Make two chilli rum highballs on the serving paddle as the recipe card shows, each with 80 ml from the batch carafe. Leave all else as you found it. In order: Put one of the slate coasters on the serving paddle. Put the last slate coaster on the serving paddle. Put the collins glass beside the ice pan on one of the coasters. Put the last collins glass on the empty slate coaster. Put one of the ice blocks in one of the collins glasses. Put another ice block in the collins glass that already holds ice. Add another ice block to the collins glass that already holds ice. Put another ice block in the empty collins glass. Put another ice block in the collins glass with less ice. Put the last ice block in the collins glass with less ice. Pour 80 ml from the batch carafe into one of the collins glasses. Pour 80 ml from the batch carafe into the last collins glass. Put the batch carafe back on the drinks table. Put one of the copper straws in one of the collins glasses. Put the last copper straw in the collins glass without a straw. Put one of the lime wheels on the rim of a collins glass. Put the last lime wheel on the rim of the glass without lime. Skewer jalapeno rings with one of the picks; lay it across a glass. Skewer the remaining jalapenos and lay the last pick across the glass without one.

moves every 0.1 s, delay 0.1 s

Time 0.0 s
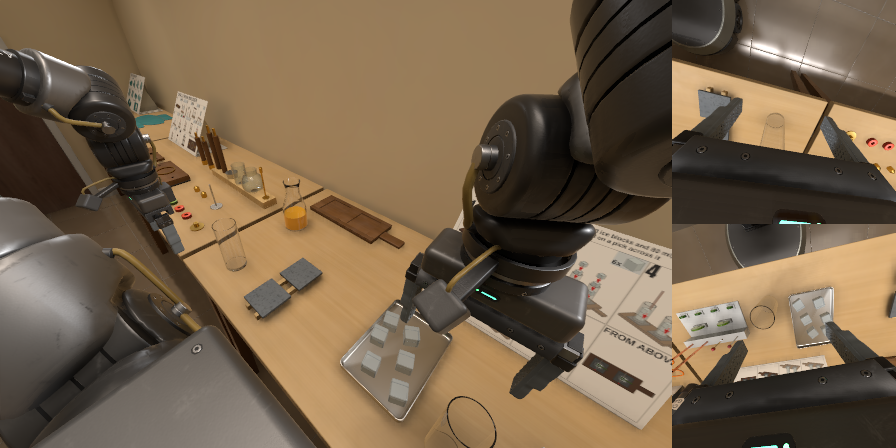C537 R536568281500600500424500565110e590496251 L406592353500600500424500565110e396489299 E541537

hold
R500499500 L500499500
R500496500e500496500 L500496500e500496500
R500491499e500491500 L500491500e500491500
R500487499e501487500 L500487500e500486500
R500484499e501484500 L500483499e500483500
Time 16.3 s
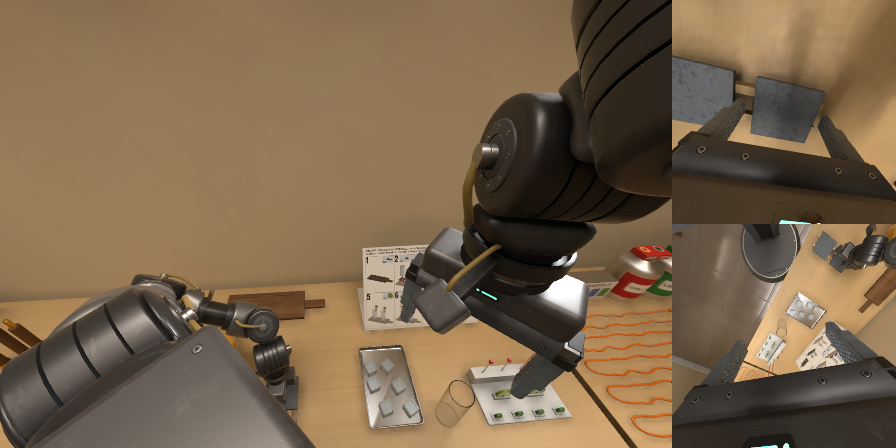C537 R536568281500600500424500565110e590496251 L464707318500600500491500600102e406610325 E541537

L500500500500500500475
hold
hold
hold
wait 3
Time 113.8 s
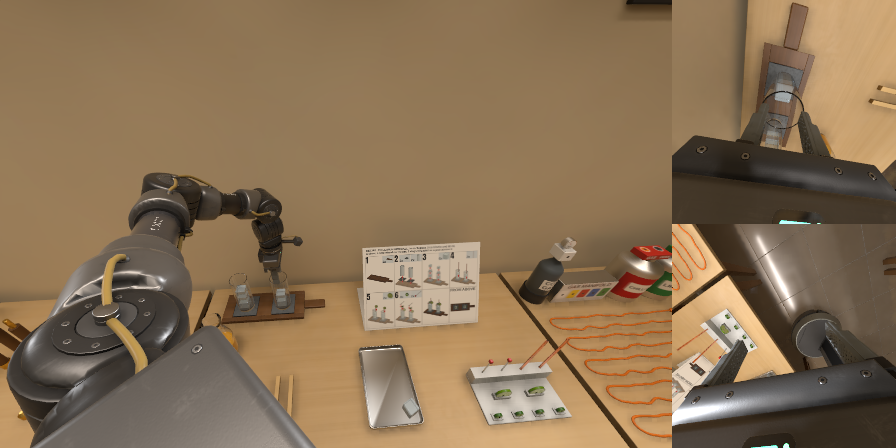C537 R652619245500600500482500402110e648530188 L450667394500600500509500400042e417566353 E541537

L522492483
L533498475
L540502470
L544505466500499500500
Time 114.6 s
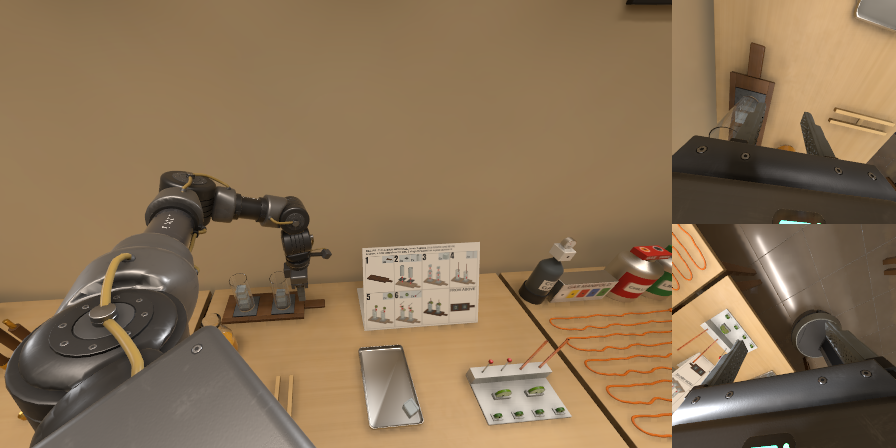C537 R652619245500600500482500402110e648530188 L474665376500600501512501401050e425567357 E541537

L542509466499489500500
L542510466500488500500
L542510465500488500500
L541510465500488500500e543514502
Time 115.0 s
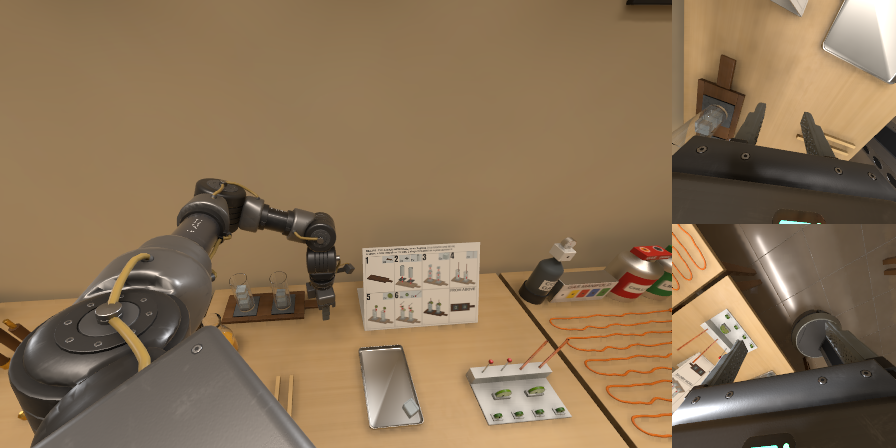C537 R652619245500600500482500402110e648530188 L492669362500600500527500404050e440574360 E541537

L542511465500489499500e545513500
L542511466500490499500e546517496
L542512465499491500500e547518493
L540513466500493500500e548517490
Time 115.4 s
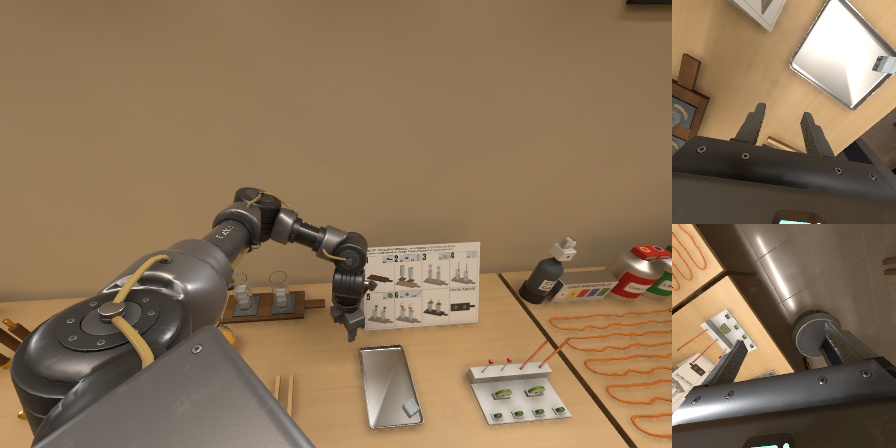C537 R652619245500600500482500402110e648530188 L512674346500600500544500410050e458580360 E541537

L541514465500495500500e552509489
L541514466500497500500e552508486
L541514466e550511482
L539516466e545515478
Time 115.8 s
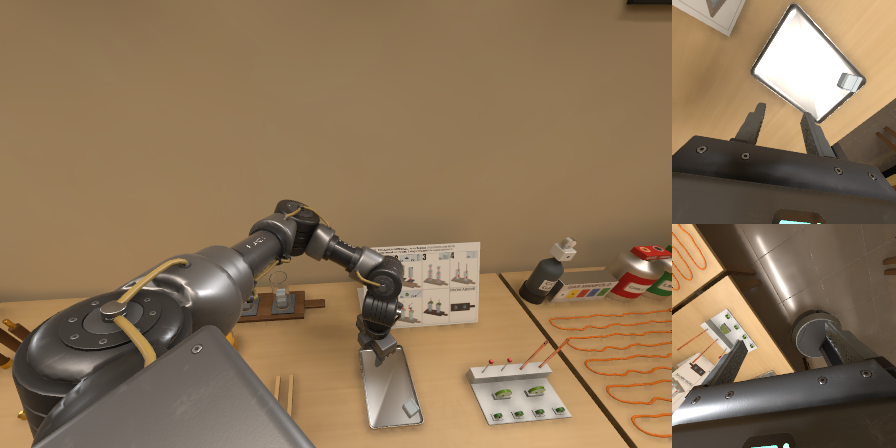C537 R652619245500600500482500402110e648530188 L529679332500600500551500414050e480585355 E541537

L539517466
L535518469
L530519473
L524518479
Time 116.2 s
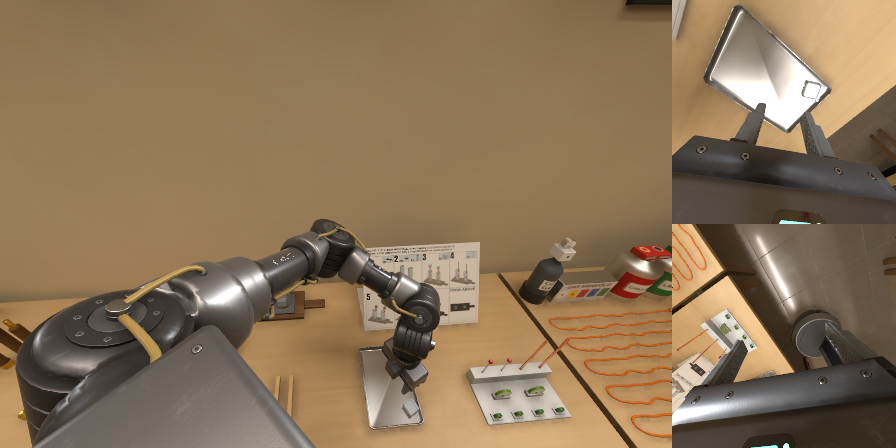C537 R652619245500600500482500402110e648530188 L545687318500600500551500414050e498592346 E541537

L517517484
L511513489
L506510493
hold
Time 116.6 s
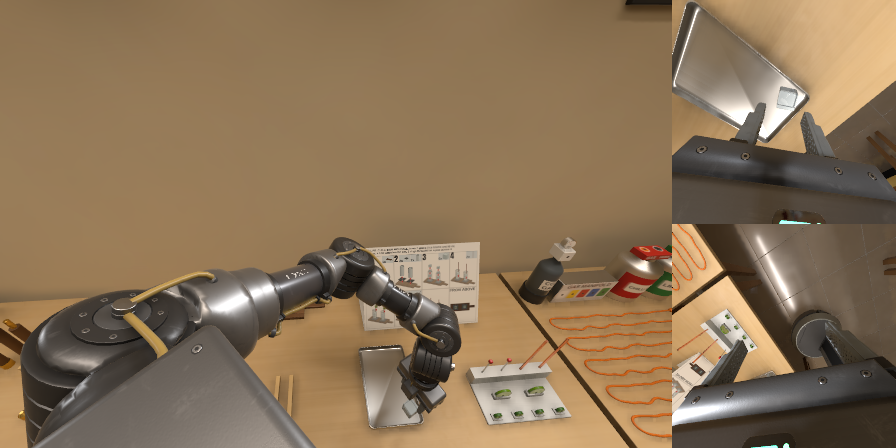C537 R652619245500600500482500402110e648530188 L553694311500600500551500414050e506597338 E541537

hold
L500500500
hold
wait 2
L500511501500499500500
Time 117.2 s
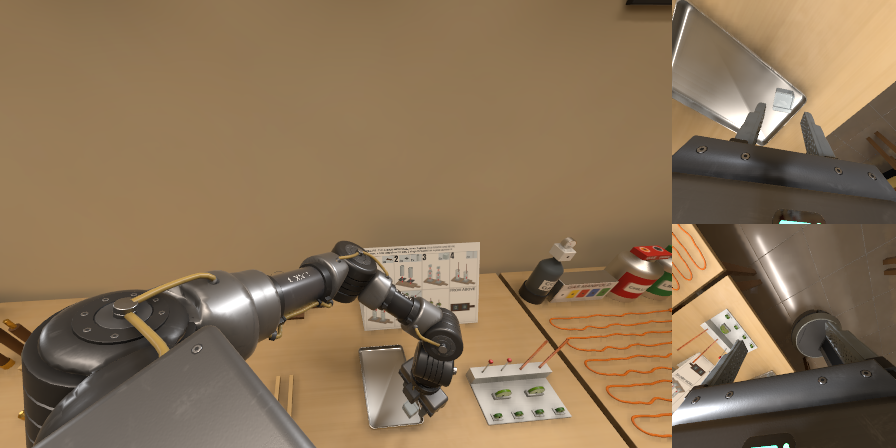C537 R652619245500600500482500402110e648530188 L554695311500600500551500414050e507598337 E541537

L500522502
L500526501500499500500
L501521501
L500513500
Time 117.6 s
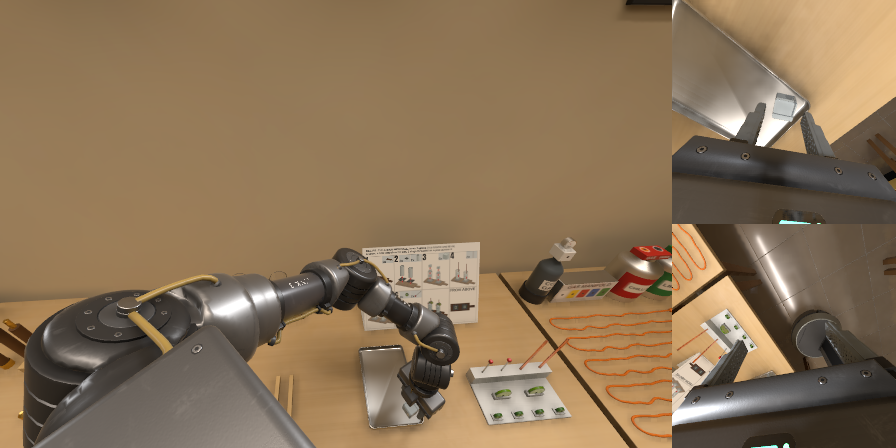C537 R652619245500600500482500402110e648530188 L554702311500600500552500415050e507602334 E541537

hold
hold
L499500500500500500476
hold
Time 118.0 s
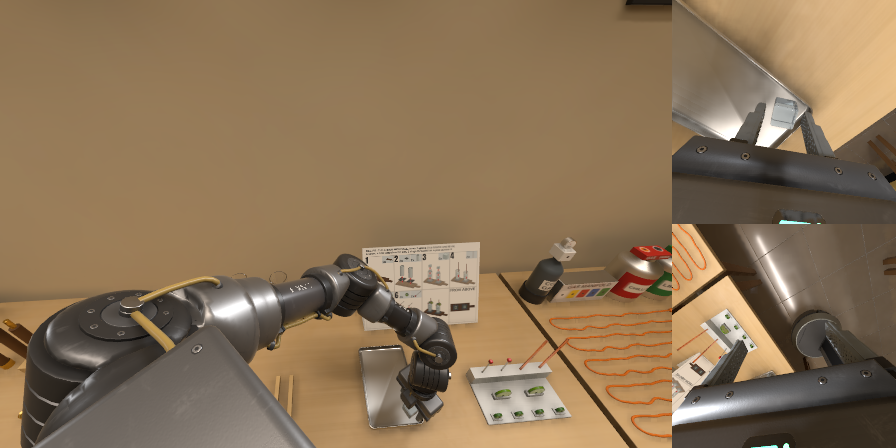C537 R652619245500600500482500402110e648530188 L554705311500600500552500415050e507603333 E541537

hold
hold
hold
hold
L500499499500500499493
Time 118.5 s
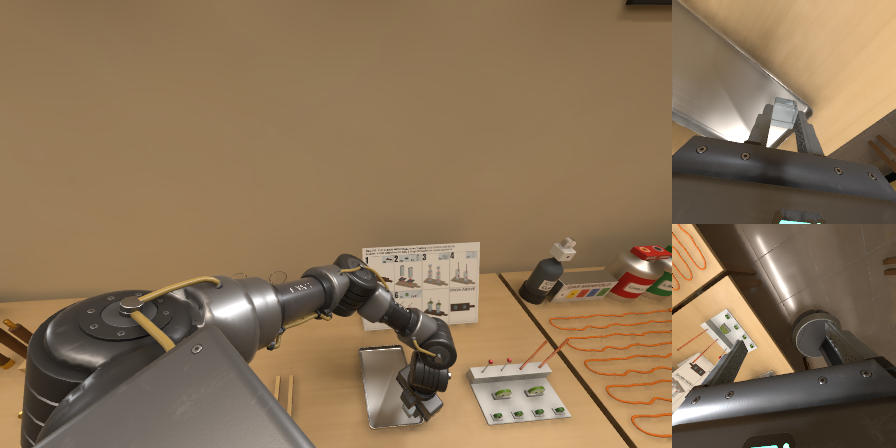C537 R652619245500600500482500402110e648530188 L554706311500600500552500415031e507603333 E541537

L500499499500500499504
L500500500500500500500
hold
hold
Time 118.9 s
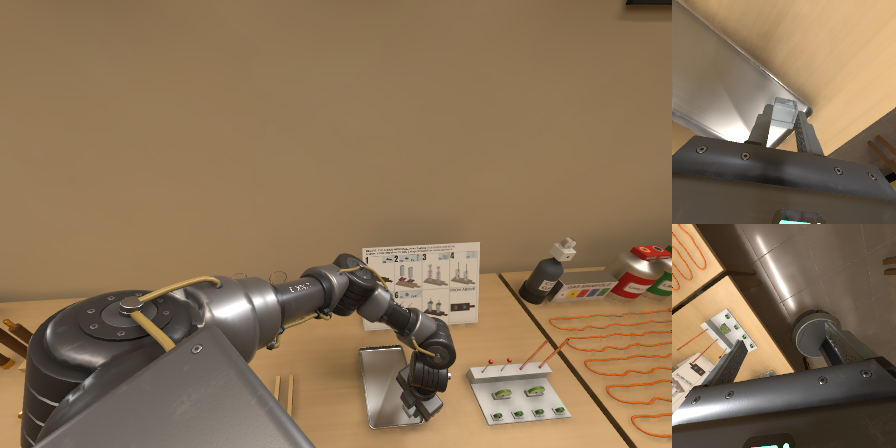C537 R652619245500600500482500402110e648530188 L554706311500600500552500415031e507603333 E541537

hold
hold
L499486500
L497473502
L489470510500502500500
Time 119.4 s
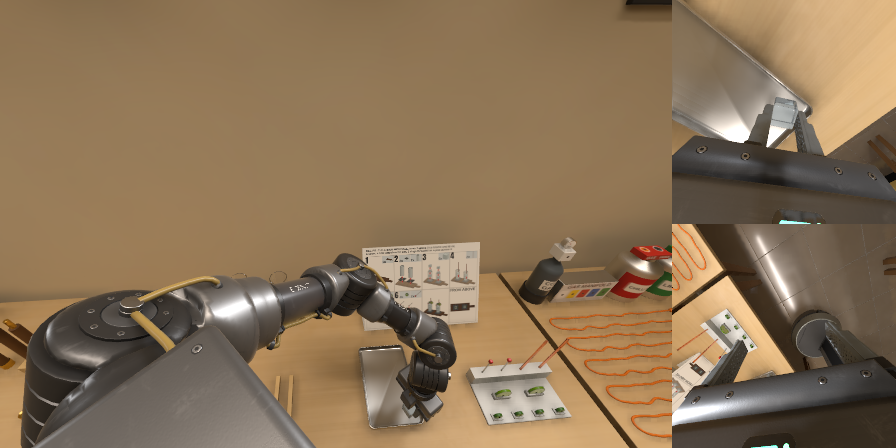C537 R652619245500600500482500402110e648530188 L554704311500600500552500415031e507603334 E541537

L478474519500504500500
L469476527500505500500
L463476531500505501500
L461477533499505501500
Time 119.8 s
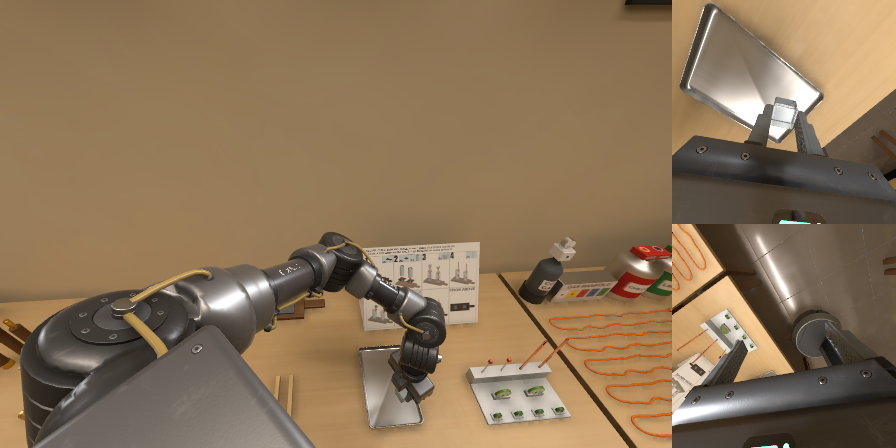C537 R652619245500600500482500402110e648530188 L546692318501600501548500412031e498595344 E541537

L461478532499506501500
L460479532500506500500e459476524
L460479532500506500500e456477521
L459480532500506500500e454479517
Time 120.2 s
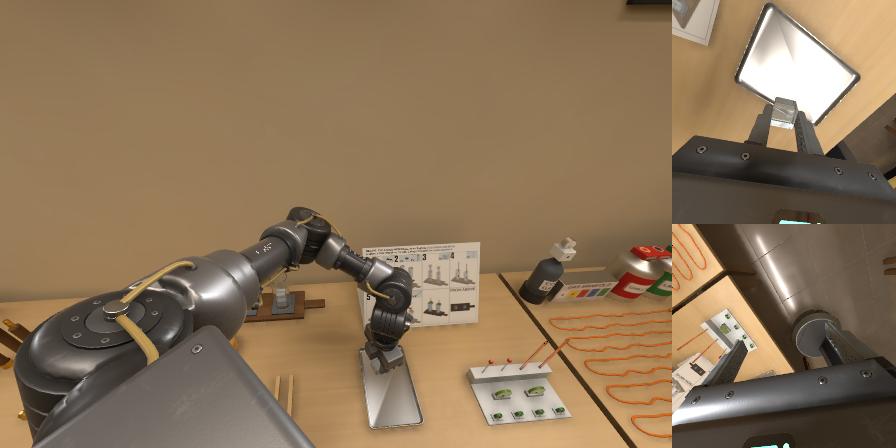C537 R652619245500600500482500402110e648530188 L530683331500600500541500409031e481586355 E541537

L459480532500506500500e454478514
L460480533500505500500
L460481533500505501500
L460482532500506501500
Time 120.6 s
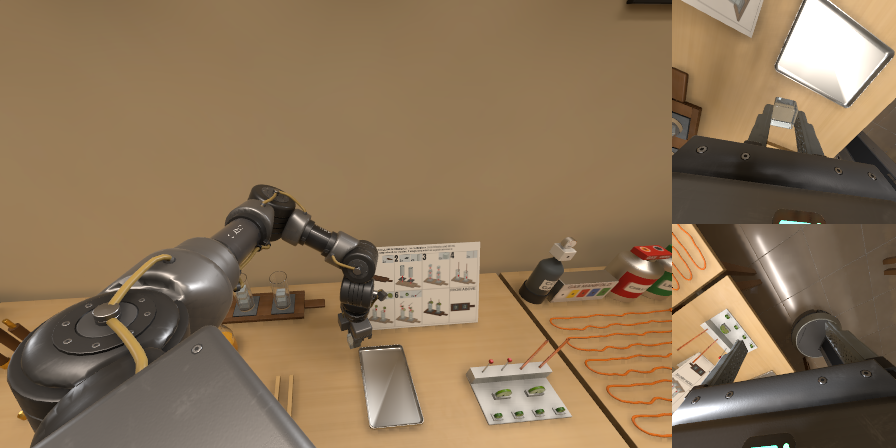C537 R652619245500600500482500402110e648530188 L513674344501600500533500406031e461576361 E541537

L460482533500506500500
L459482533499506500500
L459483533500505500500
L458484534500505500500
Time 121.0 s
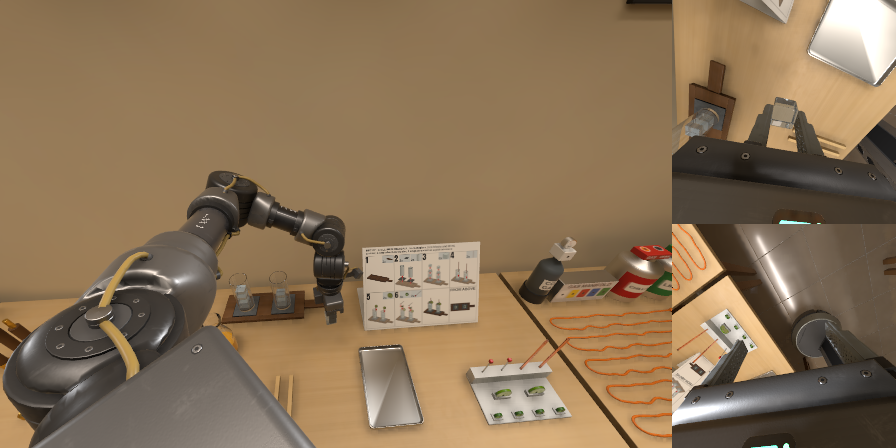C537 R652619245500600500482500402110e648530188 L495666358501600500525500403031e442569361 E541537

L459485534500506500500
L458485534500506501500
L459486534500506501500e471487491
L459488534500505500500e474488491
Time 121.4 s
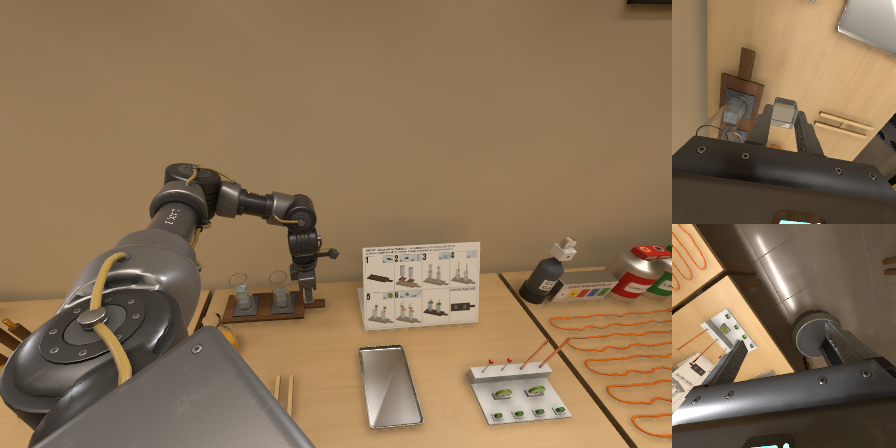C537 R652619245500600500482500402110e648530188 L478660371500600500516500401031e426563357 E541537

L458489535501504500500e476491491
L460494533501503500500e483496494
L465498529e489496495
L472503524e495499498
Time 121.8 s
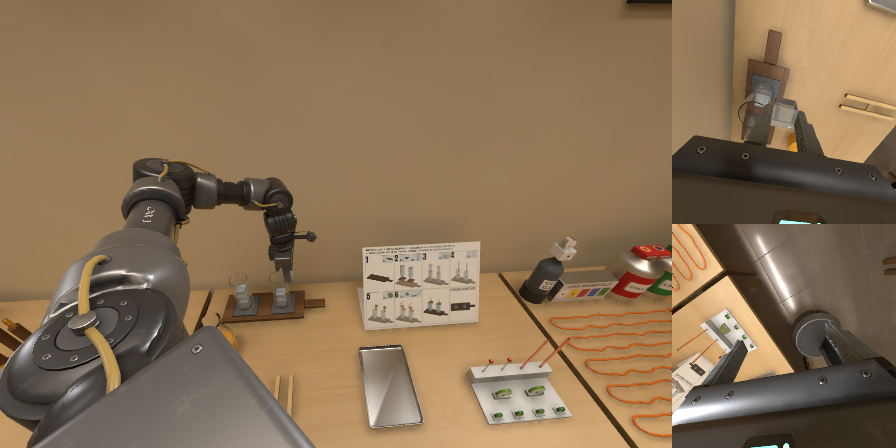C537 R652619245500600500482500402110e648530188 L461655385500600500510500401031e416559354 E541537

L478507519
L485508513500501501500
L492506508
L496504504
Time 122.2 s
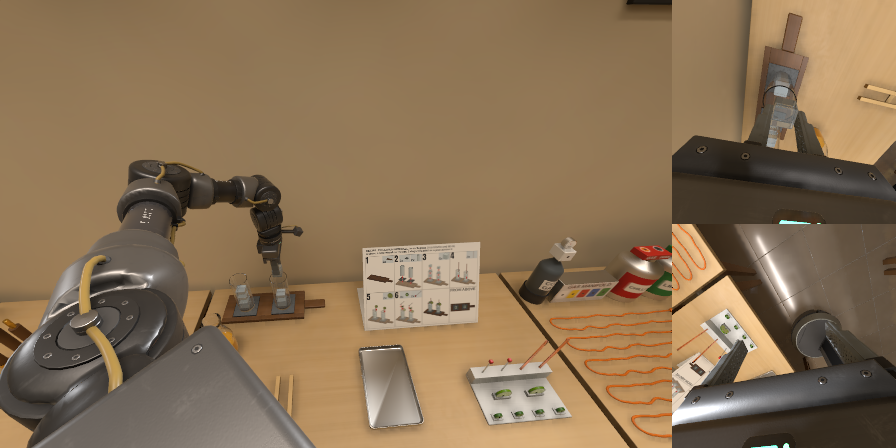C537 R652619245500600500482500402110e648530188 L451658393500600500509500400031e415560353 E541537

L498501501
hold
hold
hold
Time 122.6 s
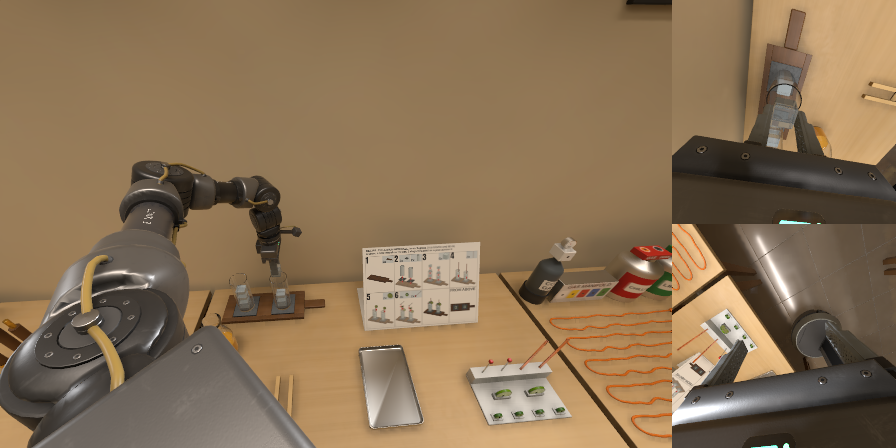C537 R652619245500600500482500402110e648530188 L450659394500600500509500400031e416560353 E541537

L501508499
L502517498
L501520498
L500517499
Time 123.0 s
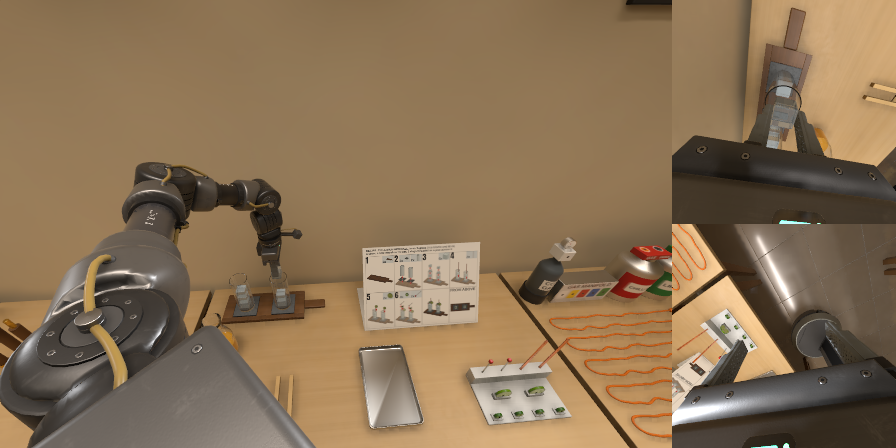C537 R652619245500600500482500402110e648530188 L450661394500600500509500400031e417562354 E541537

L500513500
L500508500
L500504499
L500501500500500500515
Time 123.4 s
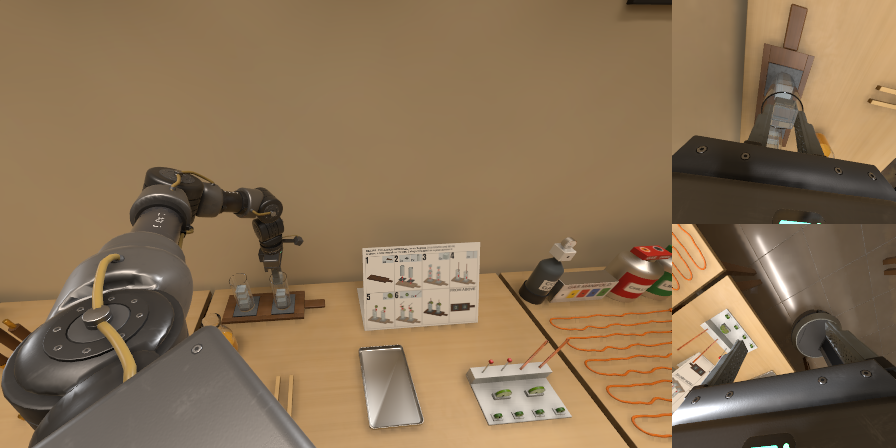C537 R652619245500600500482500402110e648530188 L450668394500600500509500400031e418565354 E541537

L500500500500500500511
hold
hold
hold
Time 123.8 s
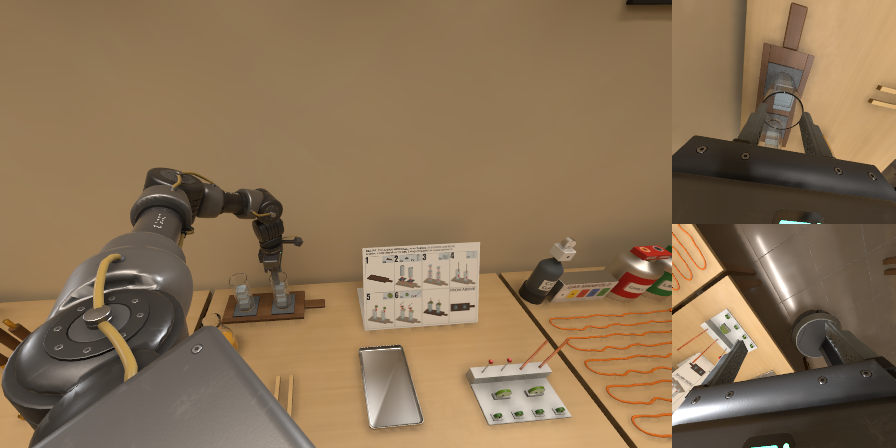C537 R652619245500600500482500402110e648530188 L450669394500600500509500400045e418565354 E541537

hold
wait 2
L502486499500499500500
L505472497
L513464491500496500500
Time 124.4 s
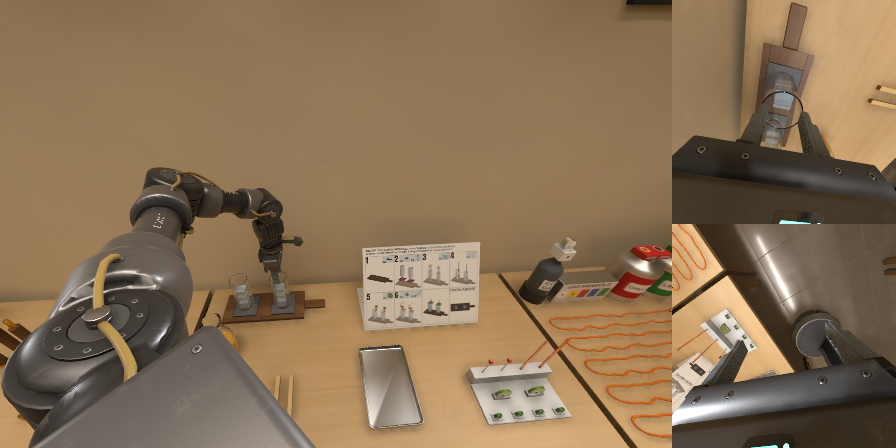C537 R652619245500600500482500402110e648530188 L450667394500600500510500400042e418564354 E541537

L522463485500492500500
L531463483500485500500
L536465482500479500500
Re500500499 L541470483500474500500e518486508
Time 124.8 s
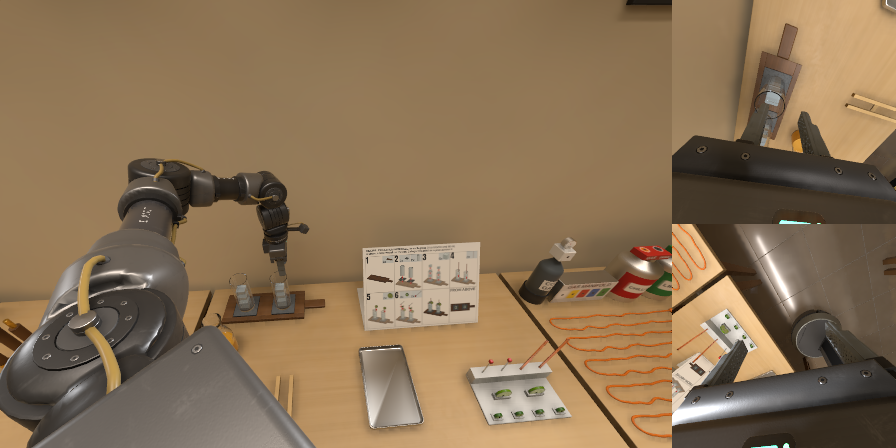C537 R652619245500600500482500402110e648530188 L459652389500600500521500402042e416559354 E541537

Re500501500 L544474484500473500500e527480511
L547476485499472500500e534476512
L547477485499472500500e537472511
L547476485500472500500e539473509
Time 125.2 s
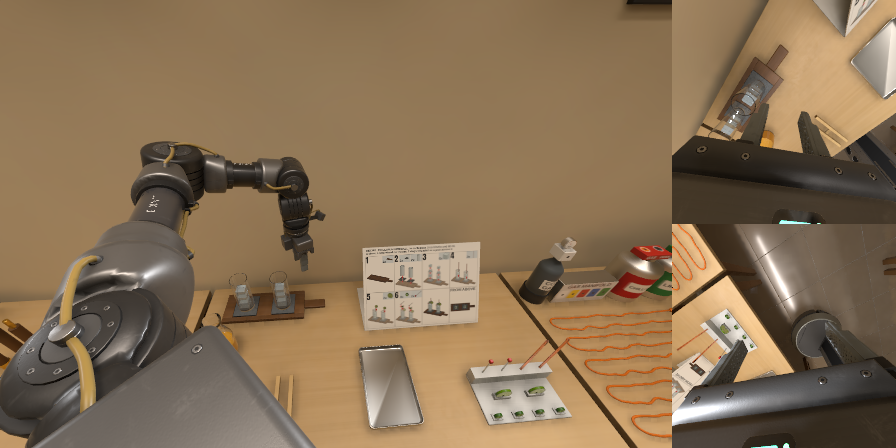C537 R652619245500600500482500402110e648530188 L476640383500600501556500417042e425551358 E541537

L543474486500472500500e537473506
L539470485499475500500e533473503
L533467486500479500500e528471500
L524470487500486500500e520476498
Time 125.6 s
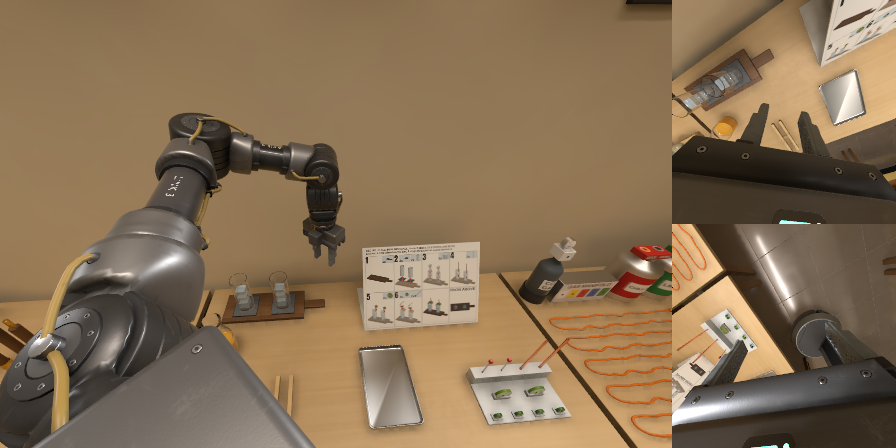C537 R652619245500600500482500402110e648530188 L495629377500600500583500444042e440539361 E541537

L516475491500492500500
L508486495499496500500
hold
hold
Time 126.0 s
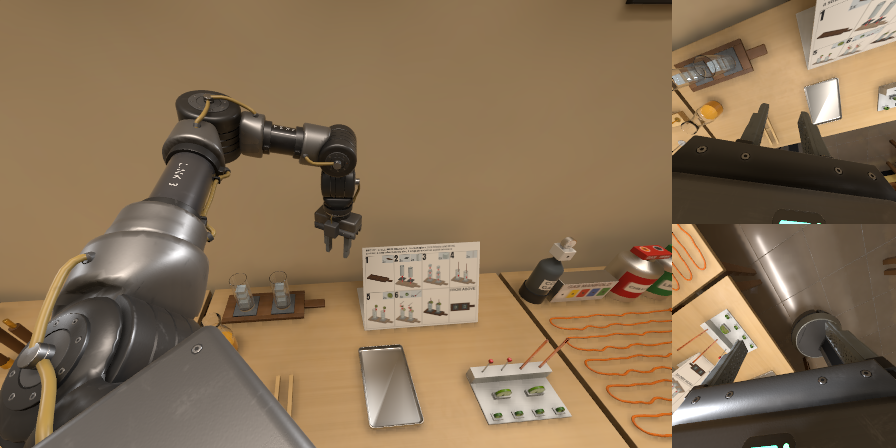C537 R652619245500600500482500402110e648530188 L502619373500600501590501457042e446532360 E541537

hold
hold
B500500503
B500500509
